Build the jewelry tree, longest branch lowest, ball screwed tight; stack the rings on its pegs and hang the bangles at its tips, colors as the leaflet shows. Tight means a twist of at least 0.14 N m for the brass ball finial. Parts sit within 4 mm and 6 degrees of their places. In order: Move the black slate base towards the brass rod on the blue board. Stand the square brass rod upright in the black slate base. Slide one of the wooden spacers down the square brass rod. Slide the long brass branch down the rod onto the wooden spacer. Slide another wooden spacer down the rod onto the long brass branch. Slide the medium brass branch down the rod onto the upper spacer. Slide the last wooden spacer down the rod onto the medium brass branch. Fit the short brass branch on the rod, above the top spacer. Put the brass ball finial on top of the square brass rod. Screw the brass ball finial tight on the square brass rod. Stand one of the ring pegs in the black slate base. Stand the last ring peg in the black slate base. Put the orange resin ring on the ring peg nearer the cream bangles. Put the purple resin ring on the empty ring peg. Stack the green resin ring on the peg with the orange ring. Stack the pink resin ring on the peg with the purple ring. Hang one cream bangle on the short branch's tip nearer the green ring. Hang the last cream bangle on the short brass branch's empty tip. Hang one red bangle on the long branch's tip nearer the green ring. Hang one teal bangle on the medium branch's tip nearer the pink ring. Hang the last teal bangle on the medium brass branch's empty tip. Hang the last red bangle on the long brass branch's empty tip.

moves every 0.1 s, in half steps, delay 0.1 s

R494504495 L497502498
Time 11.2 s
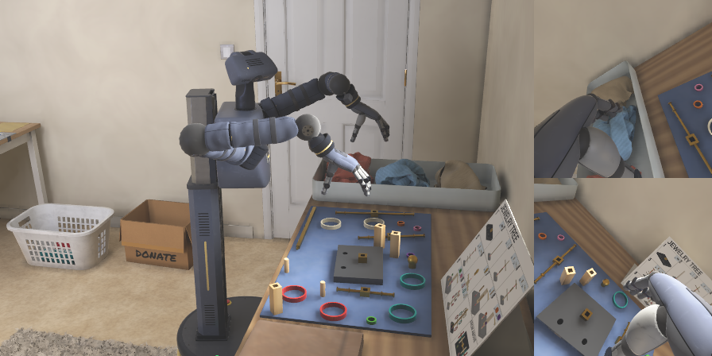C520 R548657637501600501600499497096t515488623i521606624m504606625r487607622l472604602e440619632 L584653750501600500400501503096t515512623i521394624m504394625r487393622l472396602e552617824

R495496494 L498496496
R496488495e532464494 L498486496e499500544
R496474495e531448496 L498472496e499484544
R494462495e529442495 L498460496e499476544
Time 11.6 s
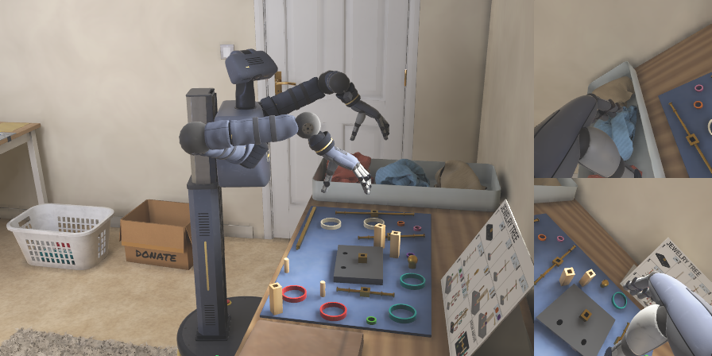C520 R548654636501600500600499497096t515488623i521606624m504606625r487607622l472604602e440618632 L584651750501600500400501503096t515512623i521394624m504394625r487393622l472396602e552616824

R494452495e530442493 L498450496e497472543
R495452494e532442494 L498450496e497470543
R495464494e530444493 L498460496e499476544
R495464494e530442493 L498462496e501478546
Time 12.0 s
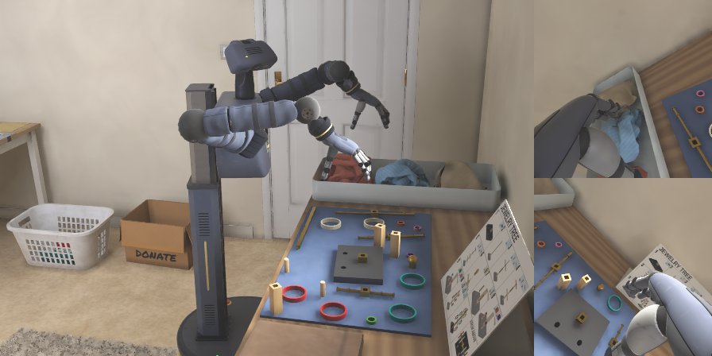C520 R548643636501600500600499497096t515488623i521606624m504606625r487607622l472604602e440609632 L584640750501600500400501503096t515512623i521394624m504394625r487393622l472396602e552606824

R495462494e532438494 L498462496e501474546
R494460495e532438494 L498460496e499472544
R494462495e532438494 L498458496e499474544
R494460495e532438494 L498458496e499474544
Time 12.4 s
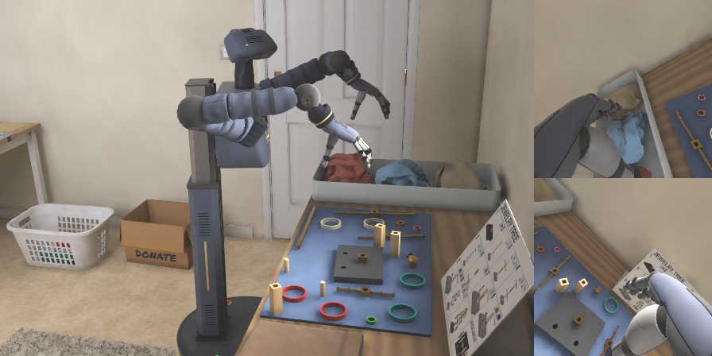C520 R548634636501600500600499497096t515488623i521606624m504606625r487607622l472604602e440600632 L584631750501600500400501503096t515512623i521394624m504394625r487393622l472396602e552597824

R495462494e532440494 L498460496e499474547
R495466494e532440494 L498464496e499476547
R495476494e532442494 L498474496e501482548
R494488495e532456494 L498488496e501496548
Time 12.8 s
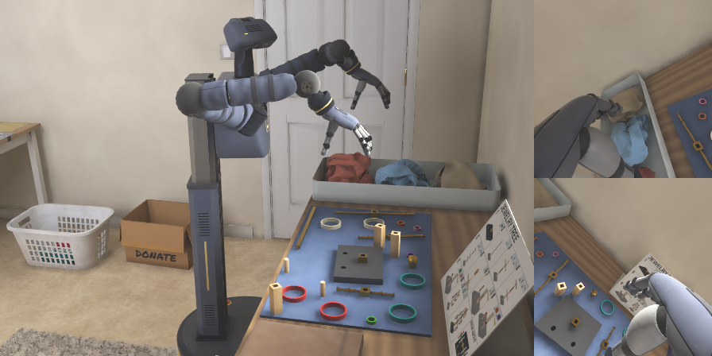C520 R548626636501600500600499497096t515488623i521606624m504606625r487607622l472604602e440591632 L584623750501600500400501503096t515512623i521394624m504394625r487393622l472396602e552588824

Le499510547
L499500494
hold
hold
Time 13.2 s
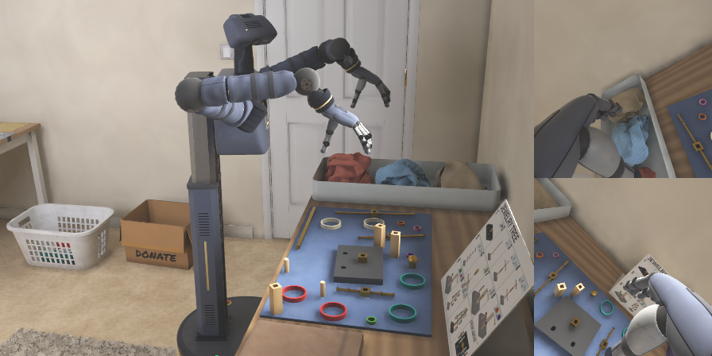C520 R548625637501600500600499497096t515488623i521606624m504606625r487607622l472604602e439588633 L584622750501600500400501503096t515512623i521394624m504394625r487393622l472396602e552586824

R495502494
B500500502
B500500508
B500500517
B500500525
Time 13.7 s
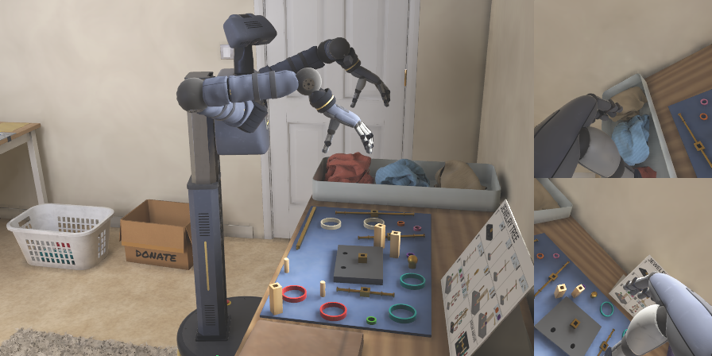C520 R550625638501600501600499498096t515488623i521606624m504606625r487607622l472604602e441588632 L584622751501600500400501501096t515512623i521394624m504394625r487393622l472396602e552586825

R497500498 L498500499 B500500532
B500500539
B500500545
L500502500 B500500551
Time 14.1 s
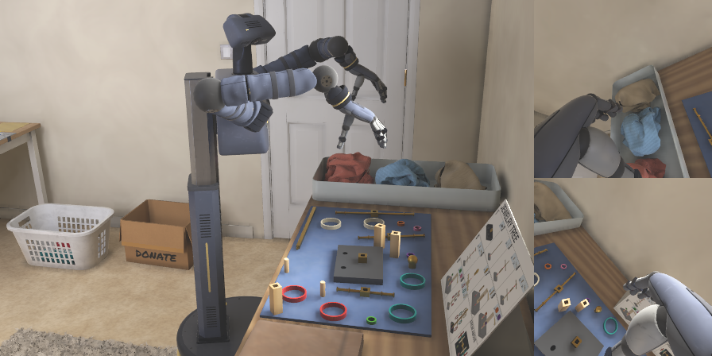C520 R562625648501600501600499509096t515488623i521606624m504606625r487607622l472604602e453588631 L584622765501600500400501491096t515512623i521394624m504394625r487393622l472396602e545586834

R498502499 B500500557
L500500500 B500500563
B500500568
L498500499 B500500572
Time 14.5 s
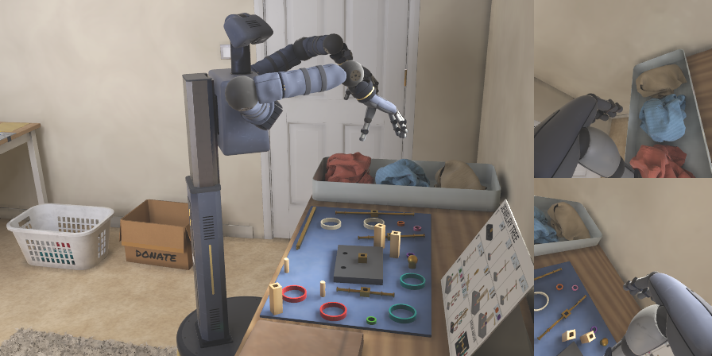C520 R581625669501600501596499527096t515488623i521606624m504606625r487607622l472604602e476588632 L581622788501600500404501473096t515512623i521394624m504394625r487393622l472396602e531586848

R496502495 B500500575
B500500577
B500500579
B500501581
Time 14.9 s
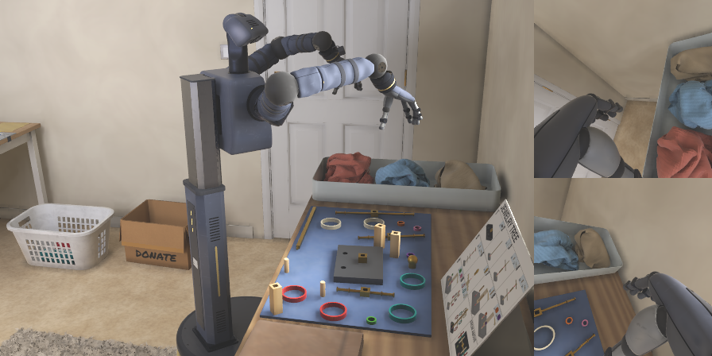C520 R598625701500600501587499549096t515488623i521606624m504606625r487607622l472604602e504588640 L571622817501600500413500451096t515512623i521394624m504394625r487393622l472396602e509586862

B500501583
B499500585
B499500584
L500500497 B499500581
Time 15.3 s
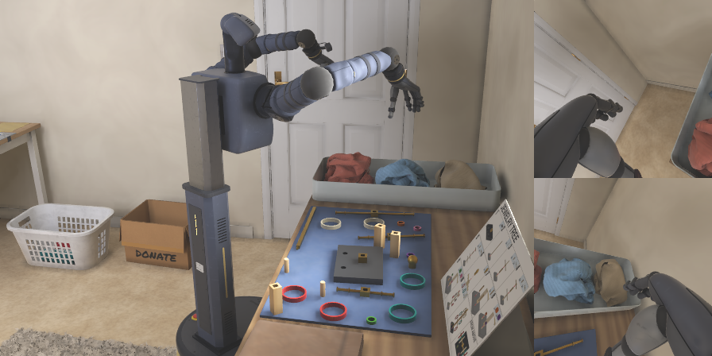C520 R608625737500600501573499569096t515488623i521606624m504606625r487607622l472604602e532588655 L553622842500600501428501431096t515512623i521394624m504394625r487393622l472396602e482586872

B500500578
B500500575
B500500571
B501500567
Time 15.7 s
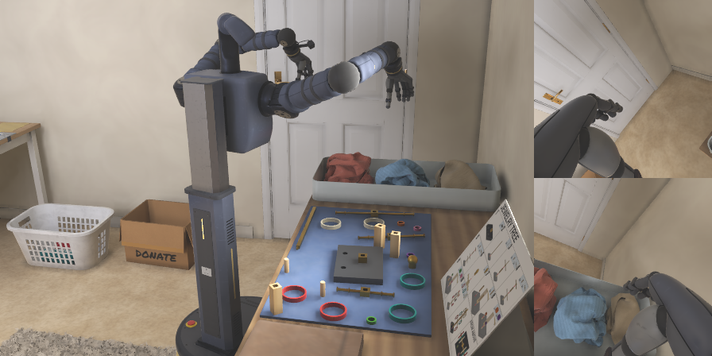C520 R609625773500600501554499584096t515488623i521606624m504606625r487607622l472604602e555588676 L530621862500600501446501416096t515512623i521394624m504394625r487393622l472396602e453586874

L499502502 B501500562
B500500555
B499500549
B499500544
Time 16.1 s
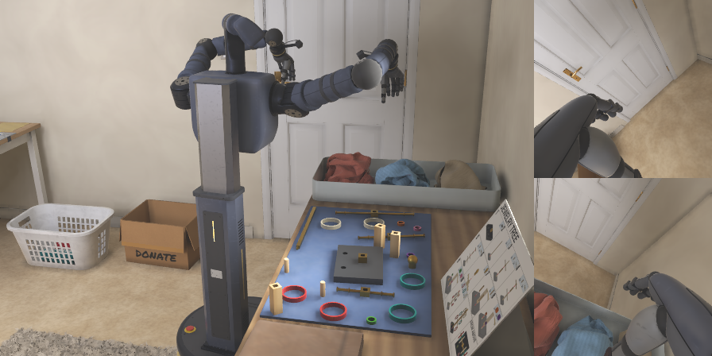C520 R607627801498600501538500592096t515488623i521606624m504606625r487607622l472604602e568586697 L514622874499600500462500407096t515512623i521394624m504394625r487393622l472396602e427587873

R476490495 L479496494 B500500538
B500500531
B500500523
B501500515
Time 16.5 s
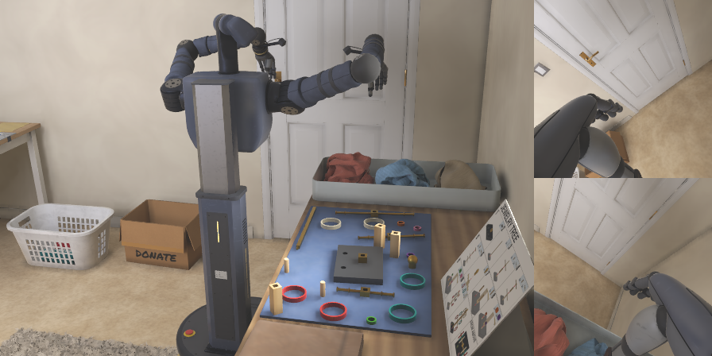C520 R597624817500600500528499596096t515488623i521606624m504606625r487607622l472604602e574586710 L496621879501600500473501404096t515512623i521394624m504394625r487393622l472396602e412586868

R504502488 L506500492 B501500507
B497500502
B488500500
B477500500
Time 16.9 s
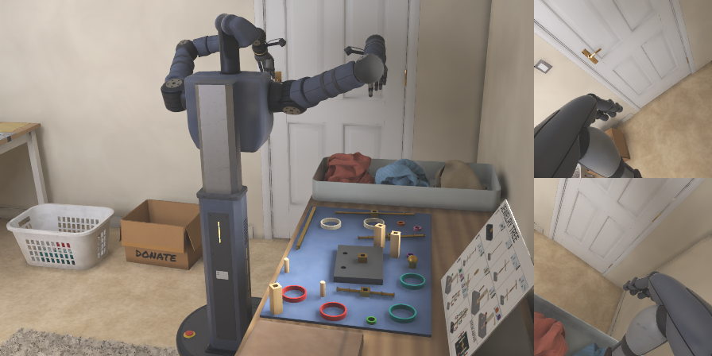C520 R597625819500600500526500597096t515488623i521606624m504606625r487607622l472604602e575586712 L495622879500600500475500403096t515512623i521394624m504394625r487393622l472396602e410586866

L500498487 B467500500
B458500501
B447500500
B441500501
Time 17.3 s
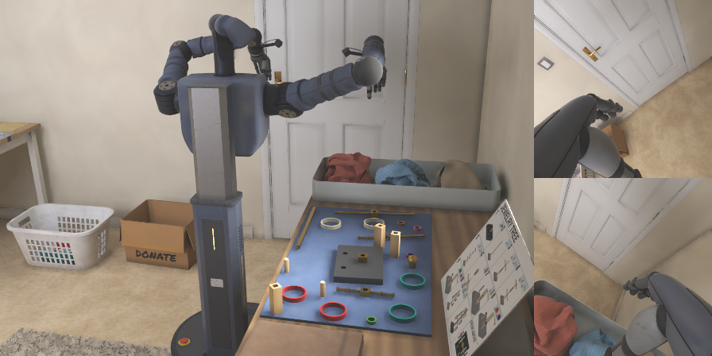C520 R593624801500600501526499597096t515488623i521606624m504606625r487607622l472604602e573586700 L491621862500600501474501403096t515512623i521394624m504394625r487393622l472396602e406587854

R504508515 B438500501
B436500501
B436500501
B436500501
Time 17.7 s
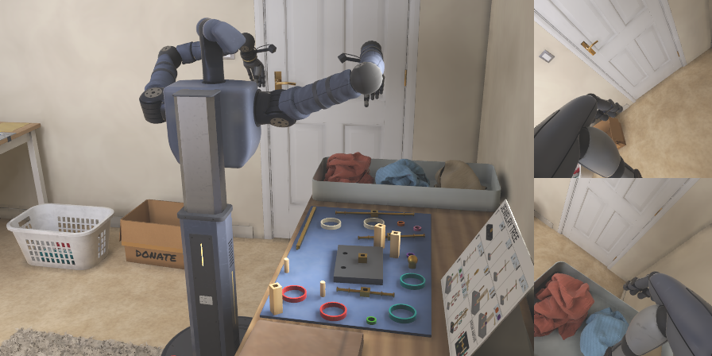C520 R586625777499600500526500597096t515488623i521606624m504606625r487607622l472604602e568586677 L484622837500600500475500403096t515512623i521394624m504394625r487393622l472396602e399588828

B439500500
B444500500
B450500500
B458500500
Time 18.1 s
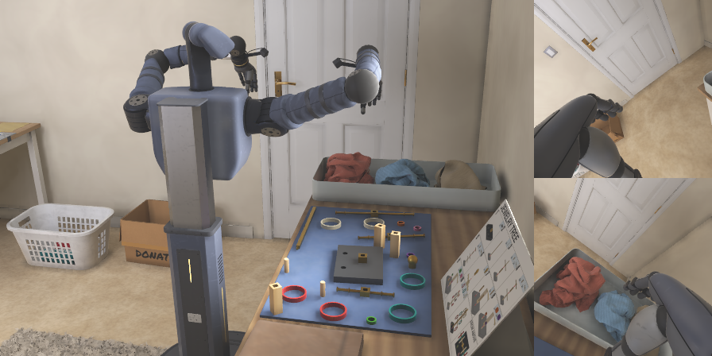C520 R579625749500600501526499597096t515488623i521606624m504606625r487607622l472604602e561586651 L477621810500600501475501403096t515512623i521394624m504394625r487393622l472396602e392588802

B468500500
B479500500
B490500500
B498500498
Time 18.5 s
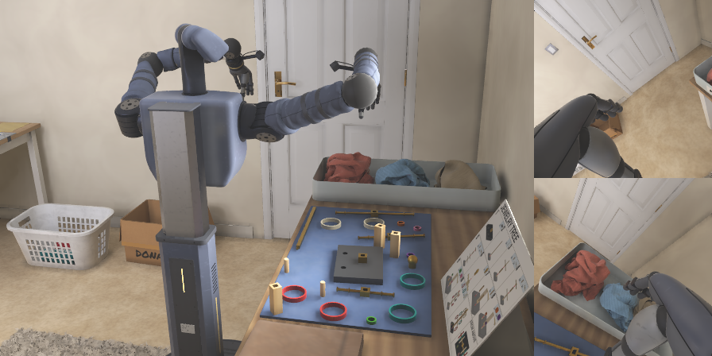C520 R576625737500600501525499597096t515488623i521606624m504606625r487607622l472604602e557586637 L474621798500600501475501403096t515512623i521394624m504394625r487393622l472396602e389588787

B501500492
B501500484
B500500477
R500500490 L502500491 B500500471
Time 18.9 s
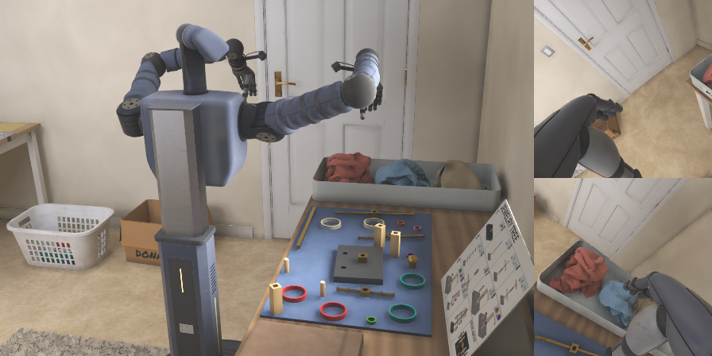C520 R577625736500600500527500596096t515488623i521606624m504606625r487607622l472604602e556586634 L477622799500600500473500404096t515512623i521394624m504394625r487393622l472396602e391588788

B500500465
L502502501 B500500459
B500500454
B500500449
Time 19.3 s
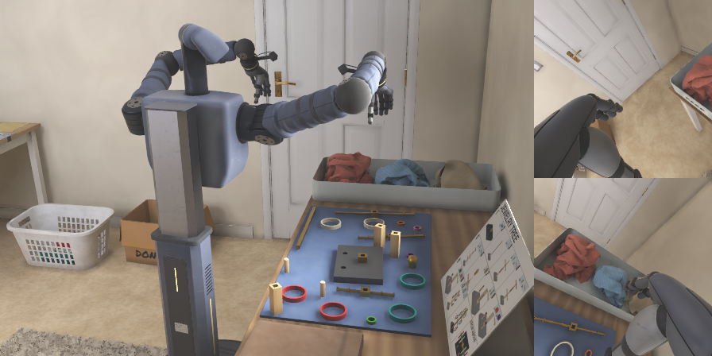C520 R583625718500600501539499592096t515488623i521606624m504606625r487607622l472604602e551586621 L491621792500600501461501408096t515512623i521394624m504394625r487393622l472396602e403588792

R500502497 B500500443
B500500438
R500502497 L501502498 B500500434
B500500430
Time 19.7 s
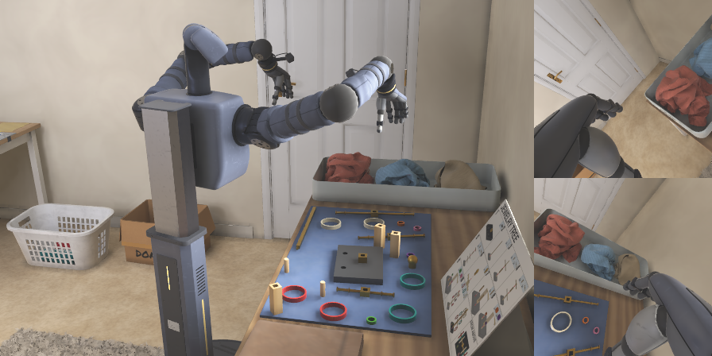C520 R588625690500600501555499584096t515488623i521606624m504606625r487607622l472604602e539586602 L511621780500600501445501416096t515512623i521394624m504394625r487393622l472396602e423588796

B500500426
R500502497 L498502499 B500500424
B500500421
B500500419
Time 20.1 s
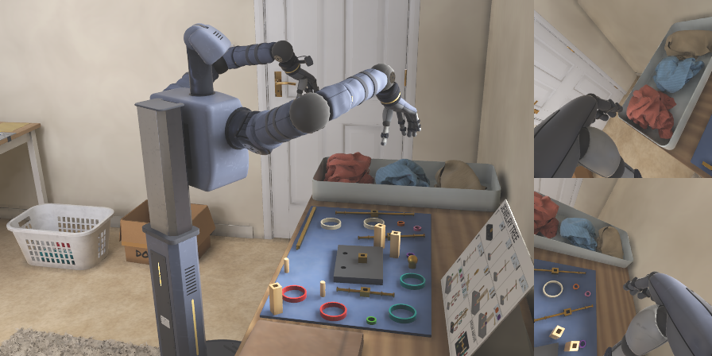C520 R587625655500600501572499569096t515488623i521606624m504606625r487607622l472604602e520586581 L532622761500600500428500431096t515512623i521394624m504394625r487393622l472396602e449588796

B500500418
B500500417
B500500416
B500500417
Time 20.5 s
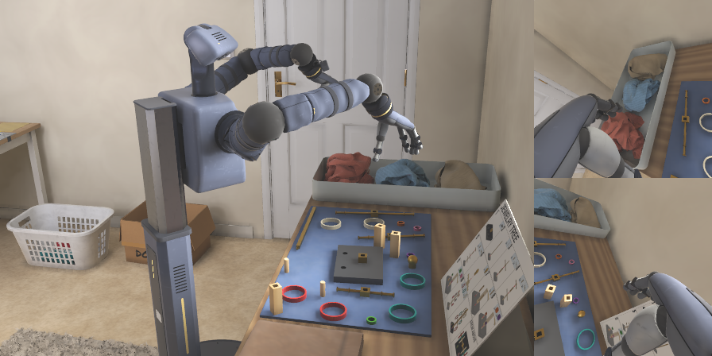C520 R576625618500600501587499548096t515488623i521606624m504606625r487607622l472604602e493586563 L550622734500600500413500451096t515512623i521394624m504394625r487393622l472396602e478588789

B500500418
B500500419
B500500421
B500500424
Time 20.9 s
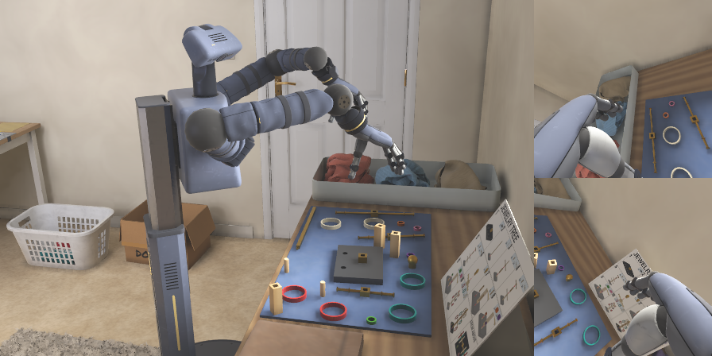C520 R557625585501600501597499525096t515488623i521606624m504606625r487607622l472604602e462586553 L560621704500600500403501475096t515512623i521394624m504394625r487393622l472396602e505588775

B500500427
B500500431
B500500435
R500502503 B500500440
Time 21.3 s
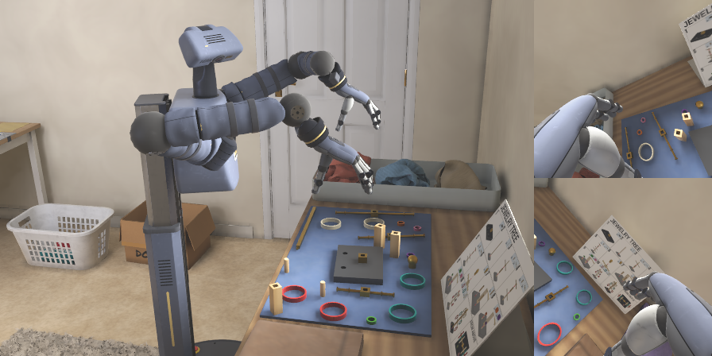C520 R533625561501600501600499503096t515488623i521606624m504606625r487607622l472604602e433586550 L563621676501600500400501497096t515512623i521394624m504394625r487393622l472396602e525588757

B500500444
B500500450
B500500455
L500502503 B500500461
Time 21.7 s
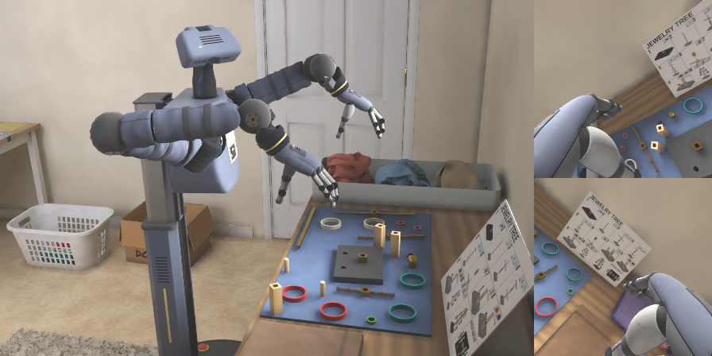C520 R513625546501600500599499487096t515488623i521606624m504606625r487607622l472604602e411586553 L560621655501600500401501513096t515512623i521394624m504394625r487393622l472396602e537588740

R502502501 B500500467
B500500474
B500500481
R500502503 B500500488
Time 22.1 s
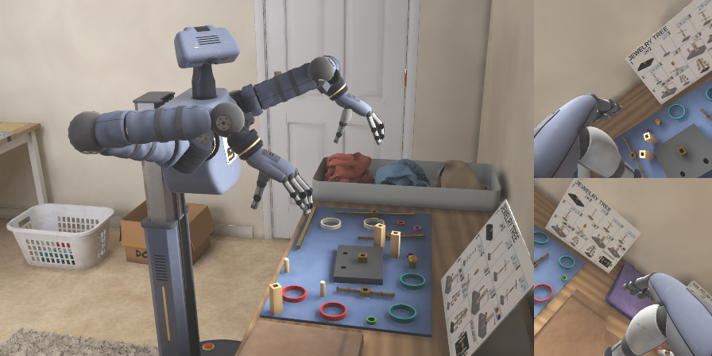C520 R500625540501600500597499477096t515488623i521606624m504606625r487607622l472604602e398586556 L558621643501600500403501523096t515512623i521394624m504394625r487393622l472396602e543588729

R502502504 L502502504 B500500494
hold
R502502501
hold
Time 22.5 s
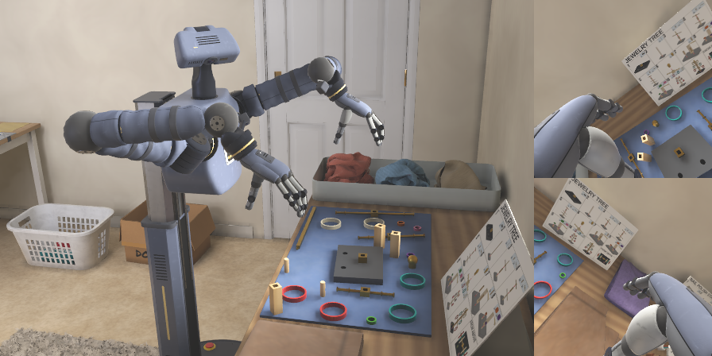C520 R498625539501600500597499476096t515488623i521606624m504606625r487607622l472604602e395586557 L557621642501600500403501524096t515512623i521394624m504394625r487393622l472396602e544588727

hold
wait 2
Li501500500r500513502l500503502
Li502500500m501500500r500540494l502524507
Li502500500m502500500r502561468l506556494
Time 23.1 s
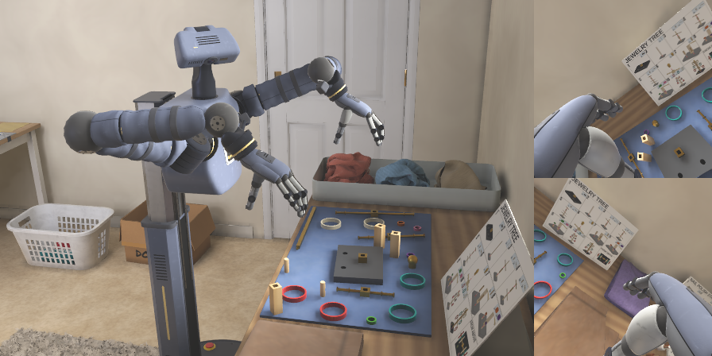C520 R498625539501600500597499476096t515488623i521606624m504606625r487607622l472604602e396586557 L557621642501600500403501524096t515512623i521394624m504394625r487396622l472396603e544588727

Lm502500500r503551450l507561465
Lr502524453l504538454
Lr501505474l501510465
Ll500500488
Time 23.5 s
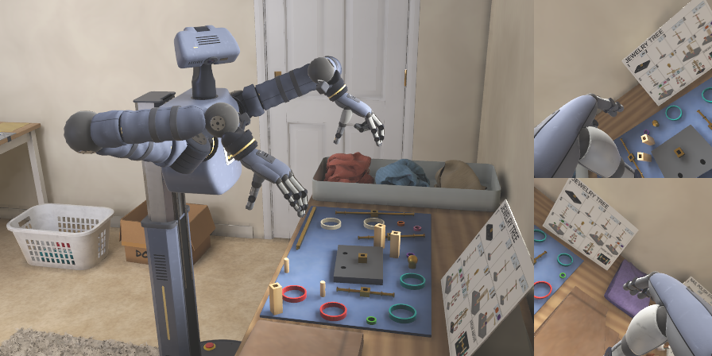C520 R498625539501600500597499476096t515488623i521606624m504606625r487607622l472604602e396586557 L557621642501600500403501524096t515512623i523394624m506394625r490460576l479462575e544588727

Lt500499500i501503501m500502500l501499495
R496502485504498498500 L501520498t500490501i501513501m500510500l501499497
R489502462510496497500 L502548497t500489501i500515501m500512500
R485502444514496498500 L504576495500498500500t500486501i500512500m500512500
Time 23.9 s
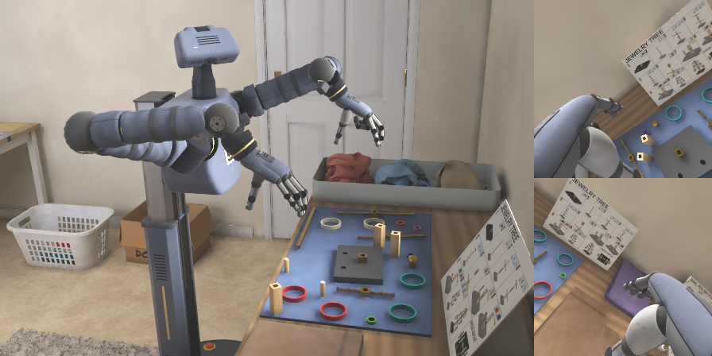C520 R498625538501600501597499476096t515488623i521606624m504606625r487607622l472604602e396587556 L558623642501600500403501524096t515509624i524399626m506397625r490460567l479461561e544589727

R485504434516496499500 L506594495t500488500i500510500m500512500
R486504442514496498500 L508606493500498500500t500487500i500511500m500512500e512546497
R488504456510496497500 L508608493500496500500t500487500i500511500m500512500e510544493
R494500475506498499500 L505606496t500488500i500510500m500512500e509546492
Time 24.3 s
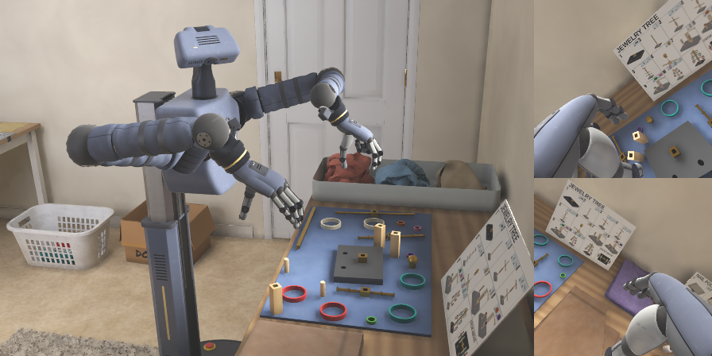C520 R495625526502599511598500479096t515488623i521606624m504606625r487607622l472604602e397593552 L558639641501600500403501523067t515495624i524414626m506411625r490460566l479461560e547599727

R496502492 L505606496500498500500t500497500i500505500m500505500e507550490
L506608495500498500500t500498500i500503500m500505500e506552489
L506608495500496500500t500501500m500501500e504556488
L506608495t500490499i499506499m500506499r500499498l500500499e502554487
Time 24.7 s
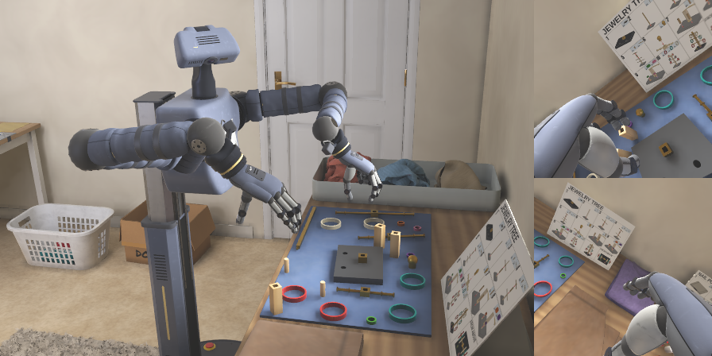C520 R494625522503599515598500480096t515488623i521606624m504606625r487607622l472604602e399594551 L560665639500600500402500521045t515484624i524425626m506423625r490460566l479461560e549610724

L506606495500498500500t500497500i500501500m500501500r500499500l501500500e498554486
L506596495i500499500l500500501e497550488
L504586495498498499500r500500501l500500501e497538488
L502568497
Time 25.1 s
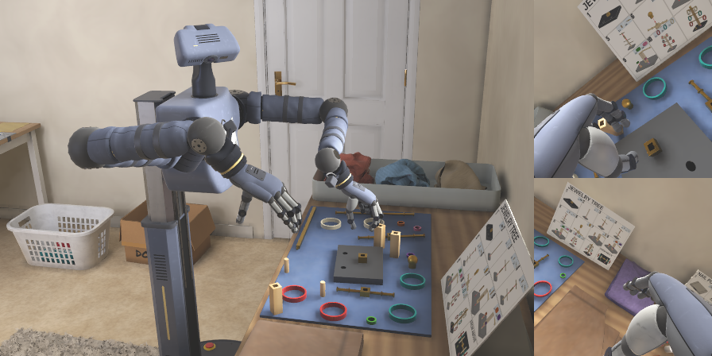C520 R494625522503599515598500480096t515488623i521606624m504606625r487607622l472604602e398593551 L562688638500600501402500519038t515480624i523427625m506426625r490460566l479461560e549623721

L503546500
L500528500
hold
hold
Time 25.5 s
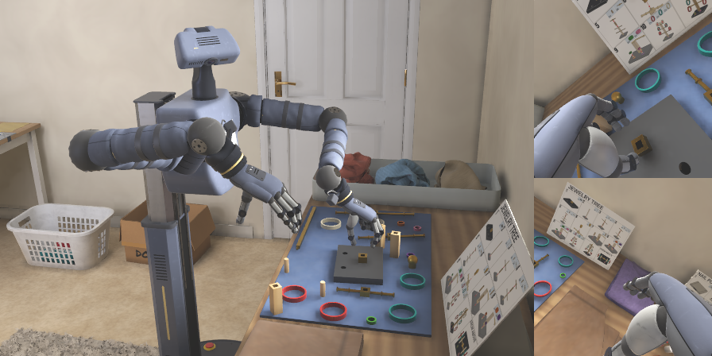C520 R494625522503599515598500480096t515488623i521606624m504606625r487607622l472604602e399595551 L562699637500600500402500518040t515481624i524425625m506426625r490460566l479461560e548629719

hold
L502502501
hold
L502504501
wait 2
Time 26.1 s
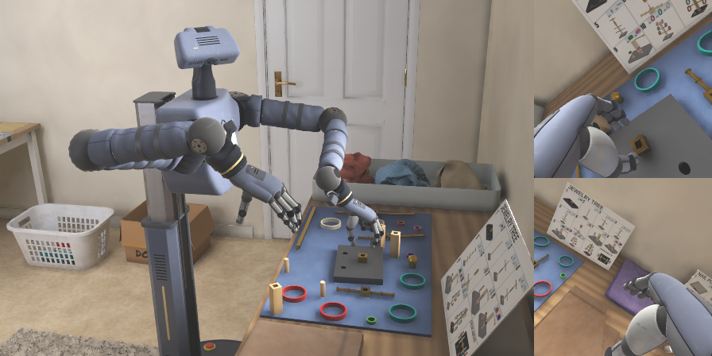C520 R494625522503599515598500480096t515488623i521606624m504606625r487607622l472604602e399595551 L562699638501600500402500518040t515481624i524425625m506426625r490460566l479461560e548629719

L500526500
L500550500
R500504500 L498556499499500502500
L500546500e495518494
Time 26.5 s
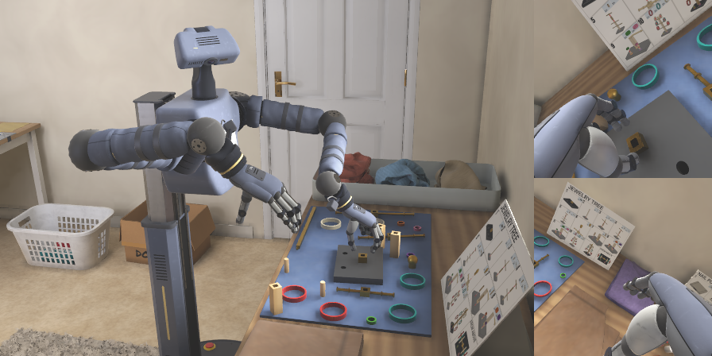C520 R494625522503599515598500480096t515488623i521606624m504606625r487607622l472604602e399595551 L562705638500600500402500518040t515481624i524425625m506426625r490460566l479461560e547633719

L499526502
L500508500
hold
Lt500495500i500505500m500504500
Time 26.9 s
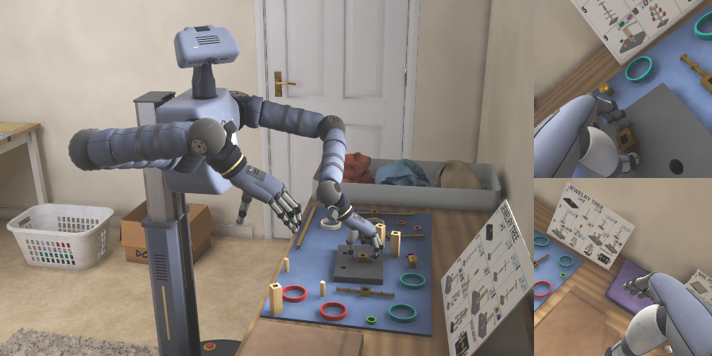C520 R494625522503599515598500480096t515488623i521606624m504606625r487607622l472604602e399594551 L562711637500600500402500518040t515481624i524425625m506426625r490460566l479461560e547636718

Lt500494500m500505500
Li500505500m500505500
Lt500495500i500505500m500505500
Lt500496500i500505500m500505500
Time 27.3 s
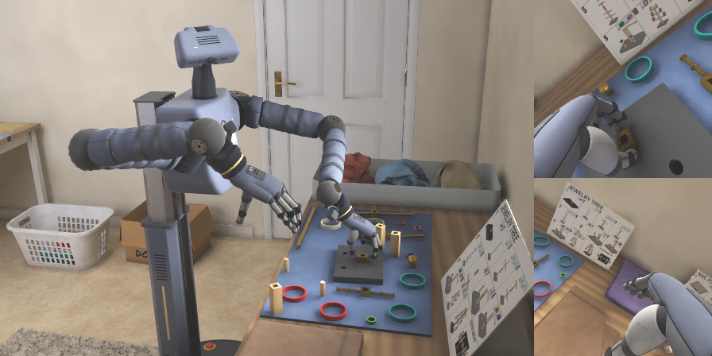C520 R494625522503599515598500480096t515488623i521606624m504606625r487607622l472604602e399594551 L562711637500600500402500518030t515476624i524430625m506430625r490460566l479461560e547636718

Lt500496500i500505500m500505500
Lt500501500i500506500m500505500
Lt500492498i500504499m500503499r500500499l500500499
Lt502476492i498511496m500510495r500500497l500500497
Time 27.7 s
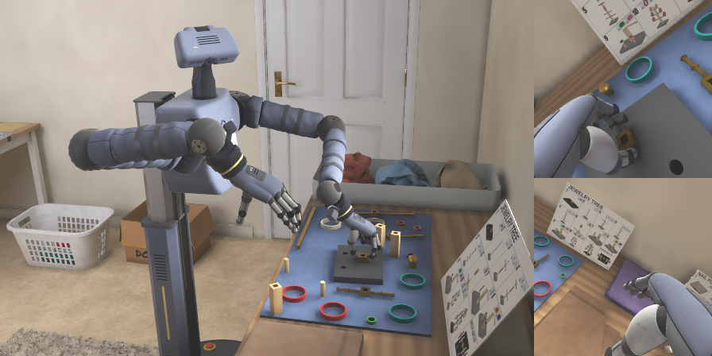C520 R494625522503599515598500480096t515488623i521606624m504606625r487607622l472604602e399594551 L562710637500600500402500518024t515474625i524436626m506435626r490460566l479461560e547636718

Lt504461483i497517493m499516492l501500497
Lt505458480i497520492m499519491r500500497
Li497521492m499519491r500500497l501499497
Lr500500497
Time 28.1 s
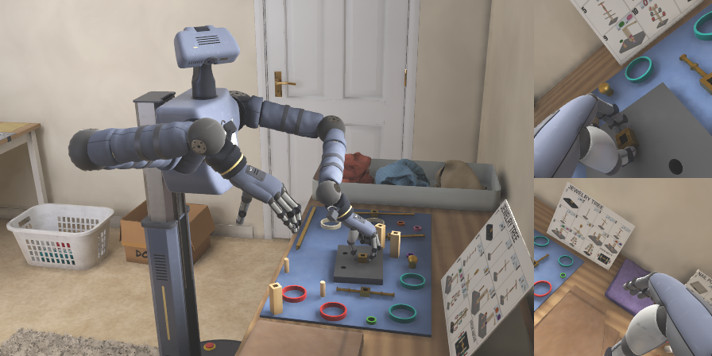C520 R494625522503599515598500480096t515488623i521606624m504606625r487607622l472604602e399594551 L562711637500600500402500518020t515471624i523436625m506436625r490460563l479461557e547636718

Lr500500497
Lr500500497l500500498
L500500503
L500486503r500499497l500500498
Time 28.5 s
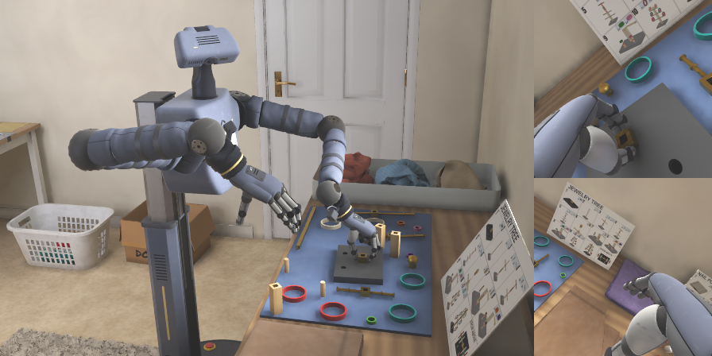C520 R494625522503599515598500480096t515488623i521606624m504606625r487607622l472604602e398594551 L562711637500600500402500518020t515471624i522436625m505436625r490460560l479460554e547636718

L498470503
L482458511500502500500
L461458525500504500500i498522491r499499499l500499499
L440462540500508500500e506478532
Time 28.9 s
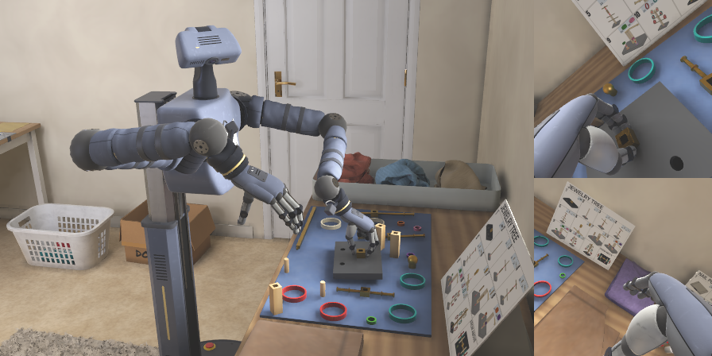C520 R494626522502599515598501480096t515488623i521606624m504606625r487607622l472604602e399594551 L559706639499600500402499519020t516471624i522436625m505436625r490459557l479460552e547634720

L431474545500510500500e505482534
L435490543500508500500r500499499l500499499e503490530
L445502539500506500500e500498523
L463510525500504500500e499502512
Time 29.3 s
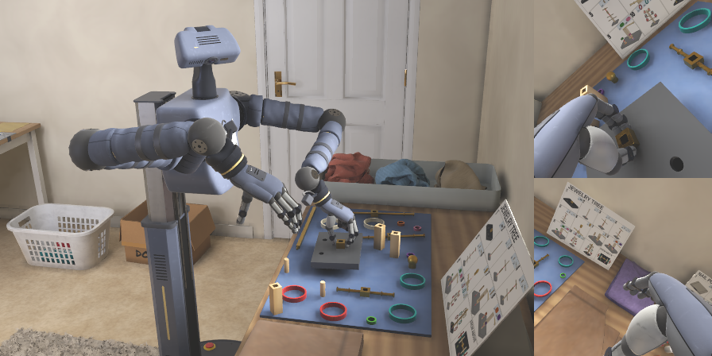C520 R494625522503599515598500480096t515488623i521606624m504606625r487607622l472604602e399594551 L546703649500600500403500525020t516471624i522436625m505436625r490458556l478458551e548632727

L478520513500504503500e498506506
L492520504e499504502
L496516502e498504496
L498510499e498504499
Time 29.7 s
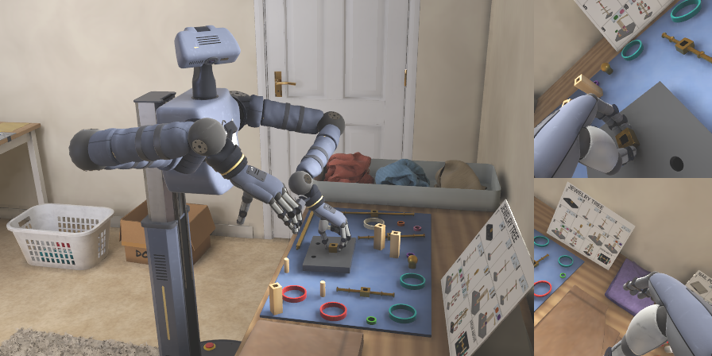C520 R494625522503599515598500480096t515488623i521606624m504606625r487607622l472604602e399594551 L542709651500600500404500527020t516471624i522436625m505436625r490458556l478458551e547635729

L497508500e498502496
L499502502e500496497
Le501496498
Lt503460480m500519490r500499500
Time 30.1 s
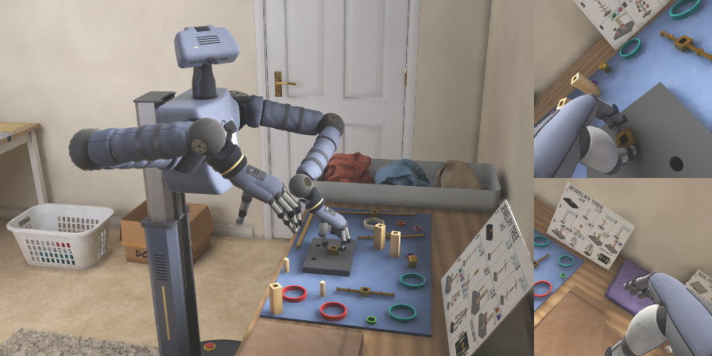C520 R494625522503599515598500480096t515488623i521606624m504606625r487607622l472604602e399594551 L542710651500600500404500527020t516471624i522436625m505436625r490458556l478458551e547636729

hold
L499508502t502469487i499517494m500515493
Lt500489497i500506498m499505498r500501500
Lt500501500i500499500m499499500
Lt500502500i499498500m499498500
